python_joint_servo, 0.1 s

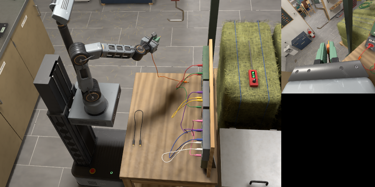R joints -25 -5 122 -78 -37 -102, 438 301 399, 44 86 -25, 84 -49 -21, 12. Torso joints 524. Base. Camera 699 -1162 1812, -17 59 -79, 98 14 -10
arm.servo_j([-0.440, -0.091, 2.123, -1.369, -0.649, -1.787])
arm.gripper.move(0.012)
torso.move(0.524)
base.move(0.000, 0.000, 0.000)

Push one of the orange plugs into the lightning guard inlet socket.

arm.servo_j([-0.422, -0.163, 2.081, -1.501, -0.654, -1.638])
arm.gripper.move(0.000)
